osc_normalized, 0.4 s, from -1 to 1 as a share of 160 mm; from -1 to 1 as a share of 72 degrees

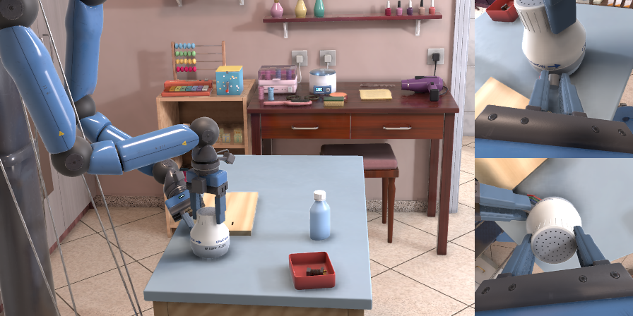R 431 -14 102, 0 -1 -100, 95 -31 0, 60. L 392 41 33, 60 -62 -50, -80 -49 -35, 18. Base. Camera 876 -1604 830, -21 92 -33, 98 21 -4

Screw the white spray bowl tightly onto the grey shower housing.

[-0.003, -0.002, 0.002, -0.003, -0.005, -0.083, -0.03, 0.000, 0.000, 0.000, 0.000, 0.000, 0.000, 0.99, 0.000, 0.000, 0.000]
